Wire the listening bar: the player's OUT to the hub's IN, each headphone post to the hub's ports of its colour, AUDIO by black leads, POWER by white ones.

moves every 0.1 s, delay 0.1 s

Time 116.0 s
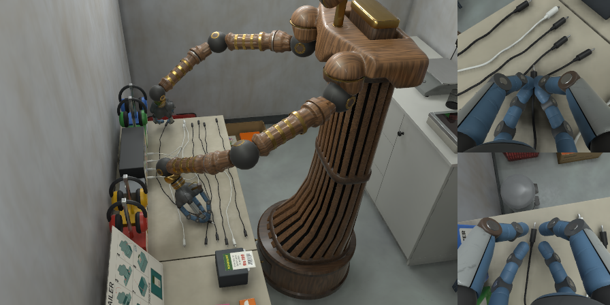C540 R412837731502587549569535437030t500475679i525500679m500525679r475500679e489731751 L475844551559572463506450413004t500512676i510499676m503488677r487502677e516742536

R502514503 L502474501500513500500
R502508500 L502482500500510500500
hold
R501500499 L501500500
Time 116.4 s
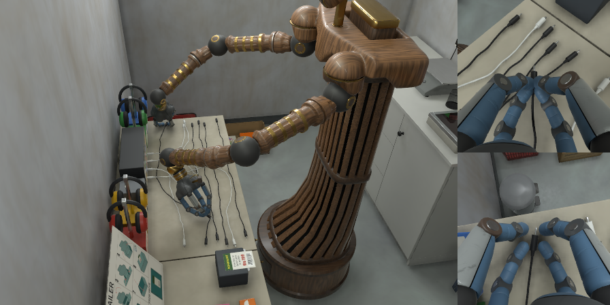C540 R412844734502587549569535436029t500475679i525500679m501524679r475500678e490735750 L475835551553572455494450413003t500511676i509499676m503488676r488502677e516736533

Rm499502500r500500501
Rr499501501
hold
Rm499503501
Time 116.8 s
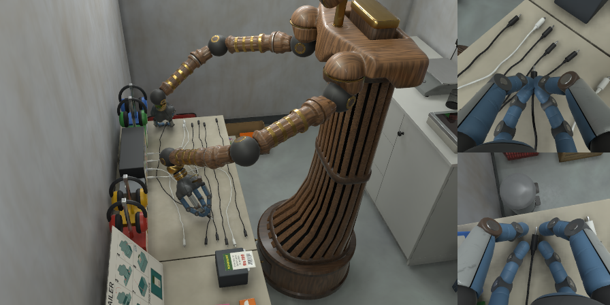C540 R412844733501587549569535436029t500475679i525500679m501524678r476499678e490735750 L475835551554572455494450413004t500511676i509499676m503488676r488502677e516736533

Rr498501502
Rm499503502r497501502
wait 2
Rr496501501
R501501500t500505500i495500500m499497501r504501501
R501503500m500496500r505501500
R501504500t500505500i495500500m500496500
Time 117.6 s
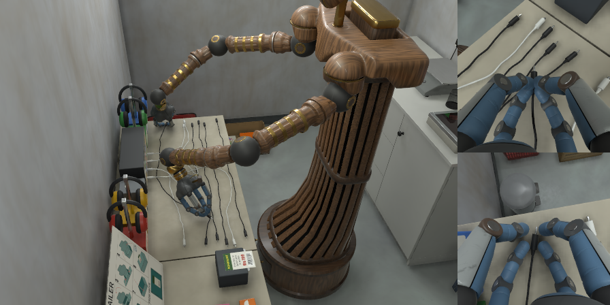C540 R412844733501587549569535436025t500477679i523500679m501522679r478499679e490735750 L475835551554572455494450413004t500511676i509499676m503488676r488502677e516736533

R501505500t500505500i495500500m499496501r504501500
Rt500501499i499500499m499501500r500501500 L501499500
R502503500t500502498i496500497m498499499r502502499
Ri497500498m497500499
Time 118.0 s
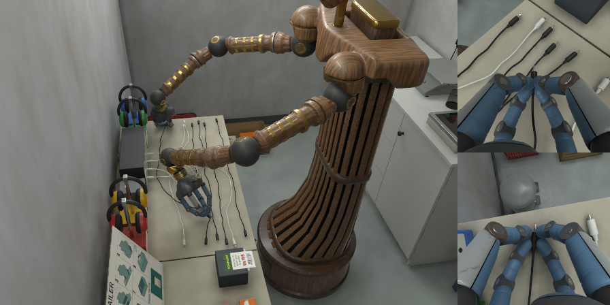C540 R412845733501587549569535436016t500482678i518500678m503517677r484498678e490736749 L475835550554572455494450413004t500511677i509499676m503488676r488502677e516736533

Rt500503500i496500499m497498500r503502500
R502499501t500502500
R502494501r502503500
R503488500501503500500
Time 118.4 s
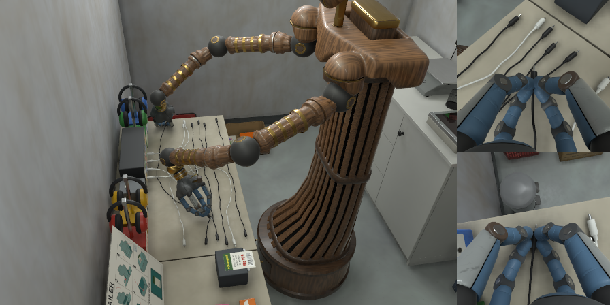C540 R412845733501587549569535437013t500484678i515500677m503517678r484497678e490736749 L475835551554572455494450413004t500511677i509499676m503488676r487502677e516736533

R507480496501508500500t500501500m497497499
R513479492500511500500e497492495
R521483491500513499500e498494496
R526488490500514499500
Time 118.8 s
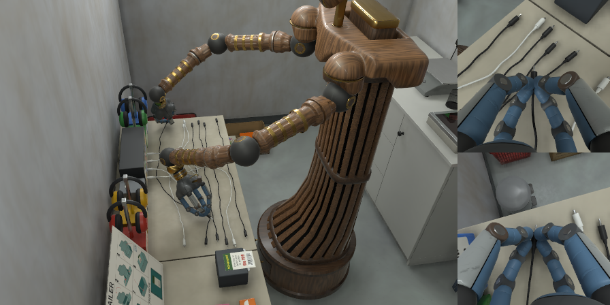C540 R416837731507587549560536429013t500485678i514500677m502518678r484498678e489732750 L475835551554572455494450413004t500511677i509499676m503488676r487502677e516736533

R526491488500513500500
R527493488500513500500r503502498
R527494487500513499500
R527496486500513499500e499504497
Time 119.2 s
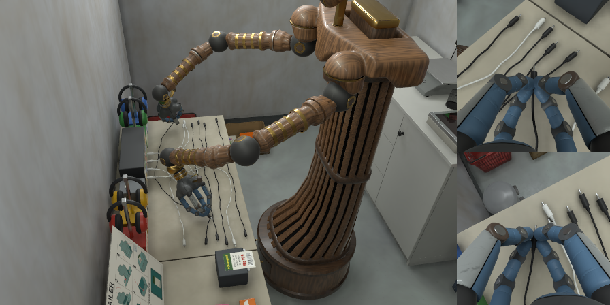C540 R427834725517587547545536418012t500486678i514500677m502518678r484498678e490731753 L475835551554572455494450413004t500511677i509499676m503488676r487502677e516736533

R526498485500513499500
R525498484500514499500
R525500483500514499500
R524503481500513499500
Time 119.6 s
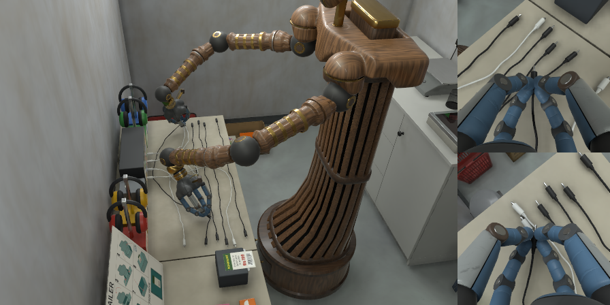C540 R438833718526587543528536411012t500486678i514500677m502518678r484498678e491732755 L475835551554572455494450413004t500511677i509499676m503488676r487502677e516736533

R523504481500513499500
R521505480500513500500e500510494
R521507480499513500500e499510493
R521508481500513500500
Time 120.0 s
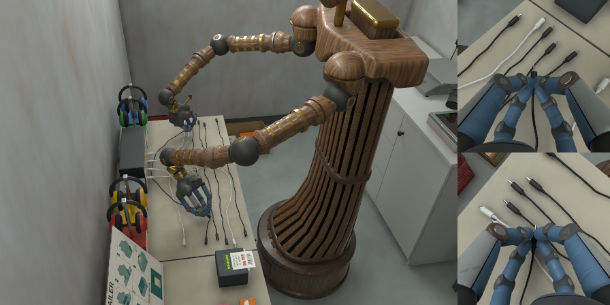C540 R448835709534587537510536407012t500486678i514500677m502518678r484498678e492736755 L475835551554572455494450413004t500511677i509499676m503488676r487502677e516736533

R522509483500513500500
R523510490499513499500
R523508502499513499500
R520506509500511500500
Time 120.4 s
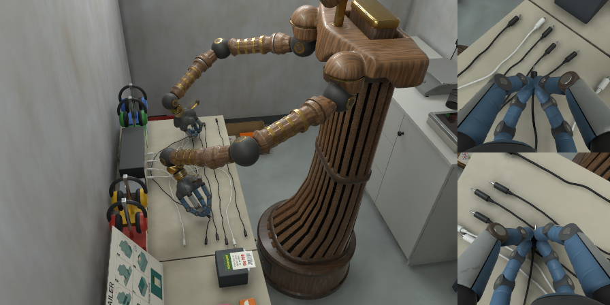C540 R458840703541587529491535407012t500486678i514500677m502518678r484498678e494741756 L475835550554572455494450413004t500511677i509499676m503488676r487502677e516736533

R513506508
R506504504
R502502501
hold
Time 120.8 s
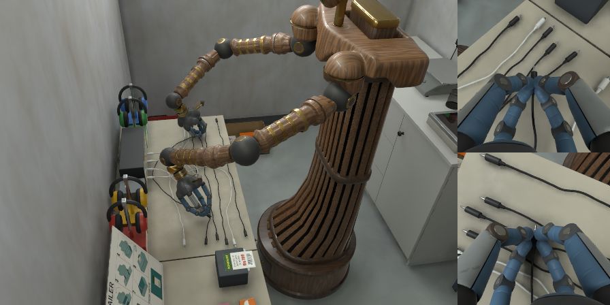C540 R462842706543587526484535408012t500486678i514500677m502518678r484498678e497744761 L475835551554572455494450413004t500511677i509499676m503488676r487502677e516736533

hold
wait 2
Rr503502499
Rt500496500i503500500m498500499r499502499
R501499499t500491501i509500502m498506500r493502501
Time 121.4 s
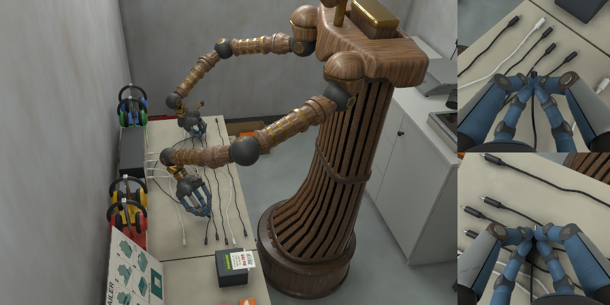C540 R462842706543587526485536408012t500486678i514500677m502518678r484498678e497744761 L475835551554572455494450413004t500512677i509499676m503488676r487502677e516736533

Rt500489501i512500502m498509501r490502501
Rm499508501r491501501
R501499500
Rm500502500
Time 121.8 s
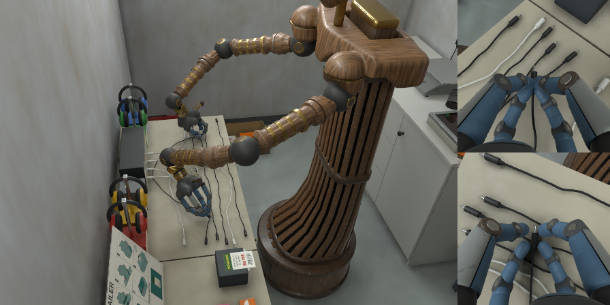C540 R462842706543586526485536408028t500476678i523500678m500524678r477500678e497744761 L475835551554572455494450413004t500512677i509499676m503488676r487502677e516736533

hold
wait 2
R502499501
R502498501500500499500e496498494
R501495500501500497500
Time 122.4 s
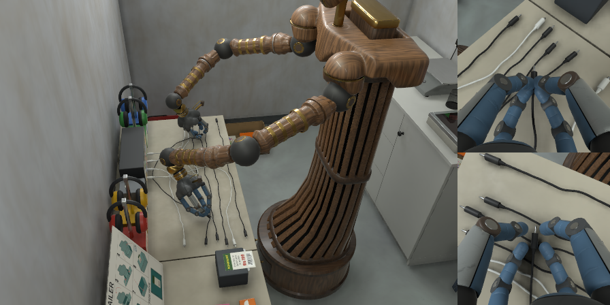C540 R462842706543587526485536408033t500474679i526500679m500527679r473500679e497744761 L475835551554572455494450413004t500512677i509499676m503488676r487502677e516736533

R500491499503500496500
R498489498503501495500
R492493495504504494500
R487498493505507493500e485501462
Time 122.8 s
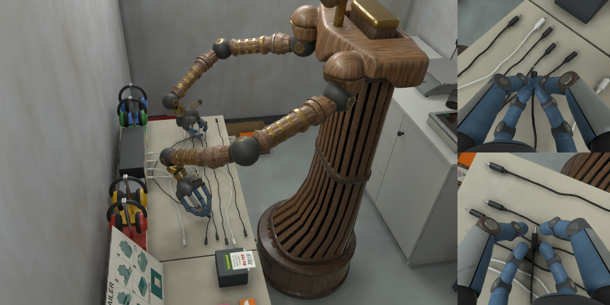C540 R461839705549582528486540409033t500474679i526500679m500527679r473500679e495743757 L475835551554572455494450413004t500512677i509499676m503488676r487502677e516736533

R488505493505508490500e483501452
R491507495505508490500e487508453
R497505497504504494500
hold
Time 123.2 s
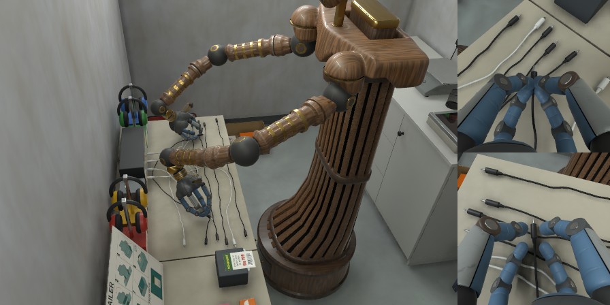C540 R457841703564572528482549414033t500474679i526500679m500527679r473500679e489744741 L475836550554572455494450413004t500512677i509499676m503488676r487502677e516736533

R502499500500500501500
hold
hold
R501499500
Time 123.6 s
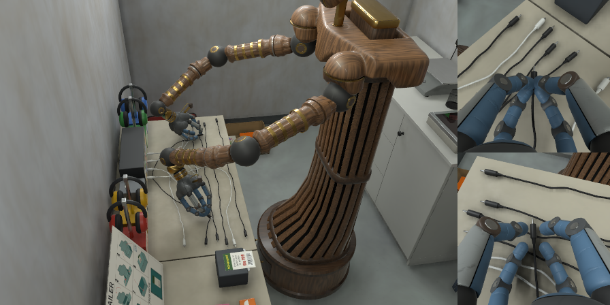C540 R457841703564572528482549415033t500474679i526500679m500527679r473500679e489745739 L475835551554572455494450413004t500512677i509499676m503488676r487502677e516736533

hold
hold
hold
hold
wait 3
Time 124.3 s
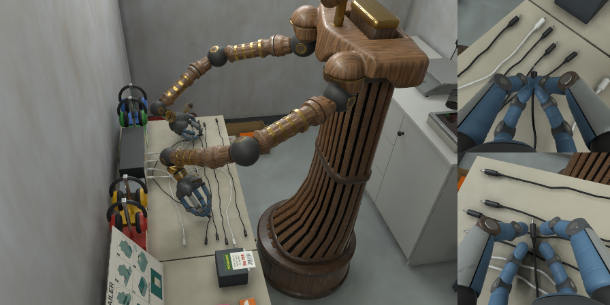C540 R457841703564572528482549415033t500474679i526500679m500527679r473500679e489745740 L475835551554572455494450413004t500512677i509499676m503488676r487502677e516736533

hold
hold
hold
hold
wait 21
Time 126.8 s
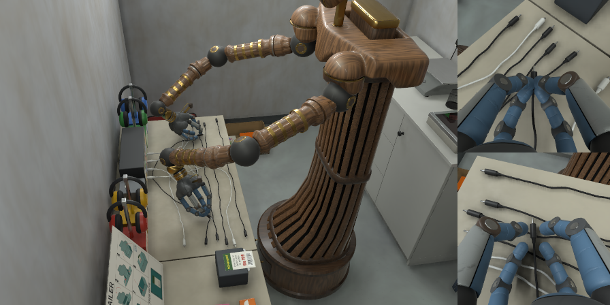C540 R457841703564572528482549415033t500474679i526500679m500527679r473500679e489745740 L475835551554572455494450413004t500512677i509499676m503488676r487502677e516736533

hold
hold
hold
hold
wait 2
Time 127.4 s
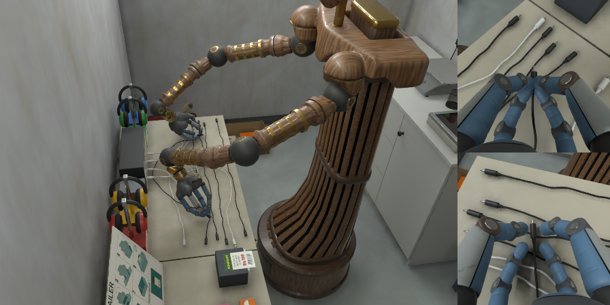C540 R457841703564572528482549415033t500474679i526500679m500527679r473500679e489745740 L475835551554572455494450413004t500512677i509499676m503488676r487502677e516736533

R505502502500498500500t500502500i497500500m500497500r503500500
R509505503500496501500t500504500i495500500m500495500r505500500
R507506502500496501500t500504500r505500500
R502505501t500504500i495500500m500495500r505500500
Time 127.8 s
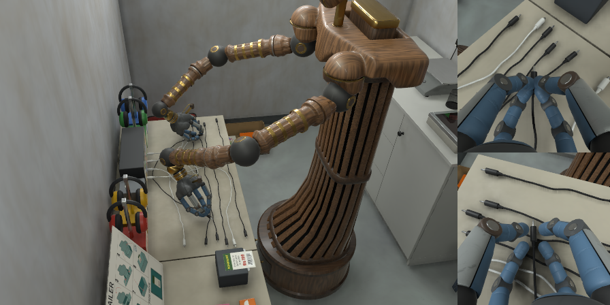C540 R459842703562572530485549414028t500477679i523500679m500524679r476500679e489745741 L475835551554572455494450413004t500512677i509499676m503488676r487502677e516736533

R500504500t500504500i495500500m500495500r505500500
R500503499t500504500i495500500m500495500r505500500
R500503499t500504500i494500500m499495500r505501500
R500502499t500504500i494500500m499496500r505502500
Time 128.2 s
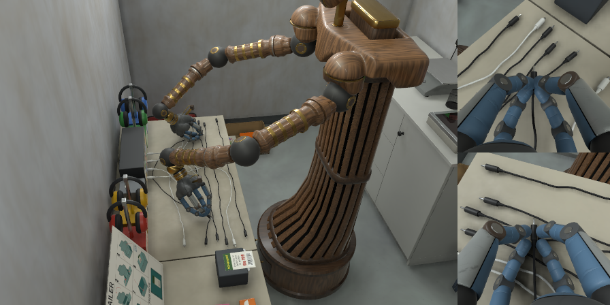C540 R458844703562572531486549414016t500481679i518500679m501517678r483498679e489746740 L475835550554572455494450413004t500512677i509500676m503488676r487502677e516736533

R501502500t500504500i494500499m498496500r504502500 Li491501495
R501501500t500504500i496500499m498501500r499502500 Lm497511494
Rt500501499i496500498m498498499r502502499
R501499500t500504497i491500495m498493496r508503496
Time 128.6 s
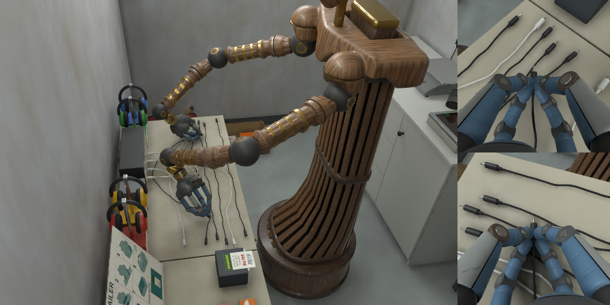C540 R458844703562572531486549414009t500485679i513500679m502514678r486497679e489747739 L475835551554572455494450413004t500512677i509499676m503488676r487502677e516736533

R501494500t500508496i486500493m498487494r513503494
R501487500500499500500t500509495i485500491m498485492r515503491e497492497
R502478500500493500500r515502492e492477495
R502474500500487500500e491471493
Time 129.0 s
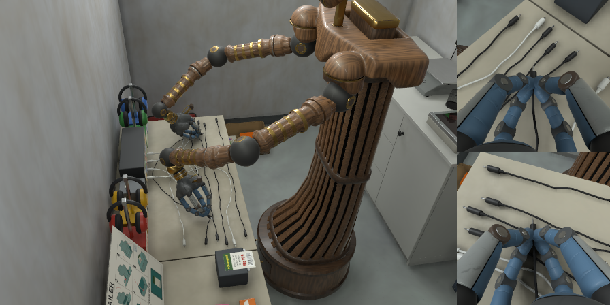C540 R458842703561572531486549414004t500488677i509500677m503512678r487498678e489745740 L475835551554572455494450413005t500512677i509500676m502487677r488502677e516736533

R502481499500490500500i488500493
hold
hold
hold
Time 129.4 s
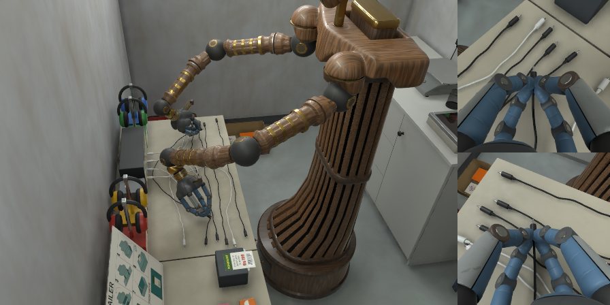C540 R458835703557573539497549413004t500488677i509500677m503512678r488497678e487736740 L475835550554572455494450413005t500512677i509500676m502487677r488502677e516736533

hold
hold
hold
R499493497501492500500 L497497499500507501500
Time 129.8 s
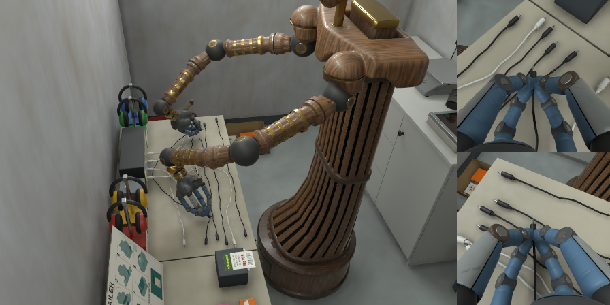C540 R458835703557572539497549413004t500488677i509500677m503512678r488497678e487736739 L475835551554572455494450413005t500512677i509500676m502487677r488502677e516736533

R496487493501484500500 L493496499499514501500
R495484490502481501500 L492495499499516500500e492491510
R495485491502481501500 L492495498498516500500e492490510
R495485492502481501500 L491494499498516501500e493491508
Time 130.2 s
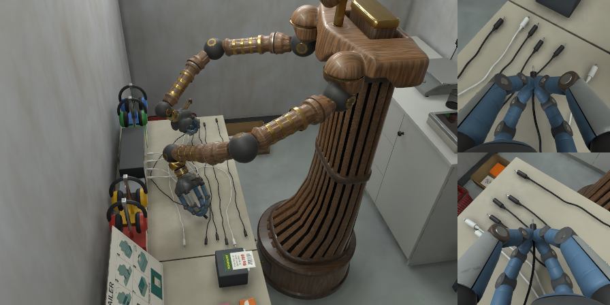C540 R455830701546572552516551415005t500488677i509500677m503512678r488497678e485732735 L471834549544571445478449417005t500512677i509500676m502487677r488502677e515733534

R496486492502482501500 L492495499499516501500e494492506
R496486492501482501500 L492494498499516501500
R495486492501482501500e496484485 L492495498498516501500
R494486497502482501500 L492495499498515500500
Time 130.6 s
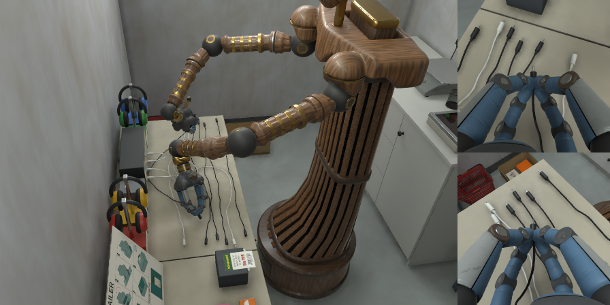C540 R452824698529571564538553424005t500488677i509500677m503512678r488497678e483726730 L467832548528570435459447426005t500512677i509500676m502487677r488502677e513727535

R493485504502481501500 L492496499499515500500
R492487508502481500500 L492496498499516501500
R491487510502482501500 L492495498498516501500
R492487509501482501500 L492496499498516501500
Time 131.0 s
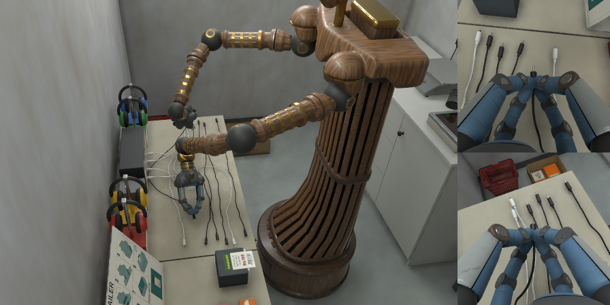C540 R448819699512569571556555438005t500488677i509500677m503512678r488497678e482718729 L463831547514569429445446437005t500512677i509500676m502487677r488502677e513723535

R492488507501482501500e500482501 L492496499498516501500
R492488504502482501500 L491495498499516501500e500488499
R492488501502482501500 L492496497499516500500e500488499
R492490499502482501500 L492496497499516500500e501488498
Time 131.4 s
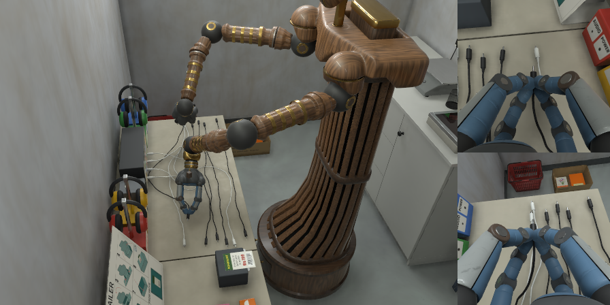C540 R443813702488567573571557459005t500488677i509500677m503512678r488497678e483709732 L457829546493567426430444456005t500512677i509500676m502487677r488502677e513718534

R492491497502481500500 L492497498499515501500e503493495
R492492494501481500500 L491495498499515501500e506500491
R492493493501482501500e501495501 L492497498498516500500e509505487
R492494490501482501500e501490499 L492497497498516501500e508502488
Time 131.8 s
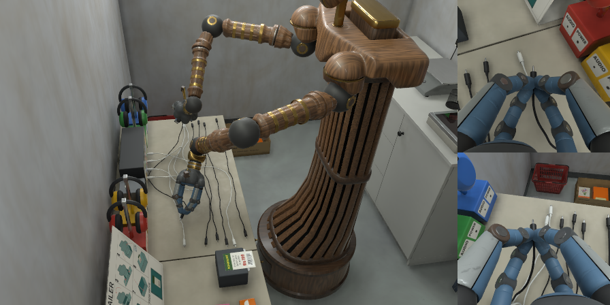C540 R438810700467565568579558482005t500488677i509500677m503512678r488497678e483702732 L452828546476565428422443474005t500512677i509500676m502487677r488502677e515714531

R491495488501482501500e500493496 L492498497499516501500e510502486
R492496486502482501500e500492495 L492498497499516501500e512505484
R492498484501481501500e500493493 L492498498499516501500e510503484
R492499481501481501500e500498498 L491498497499516501500e512503485
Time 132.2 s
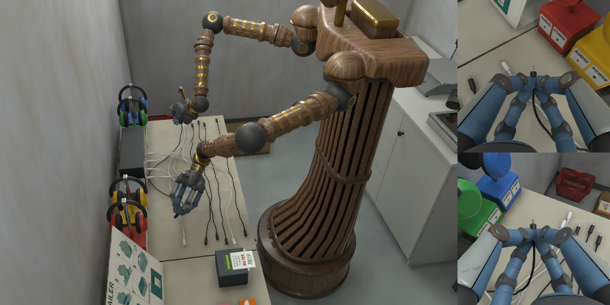C540 R433808695451564560581559503005t500488677i509500677m503513678r488497678e484697732 L448827545461564434419442492005t500512677i509500676m502487677r488502677e520715524

R493501481501482501500e500510507 L491498497499516501500e516507483
R493502479501482501500e500510507 L491500498498516501500e519512481
R492502477501481501500 L491500498498516501500e519512480
R493503475501481501500i488500493e499504499 L491501497499516501500e516506483
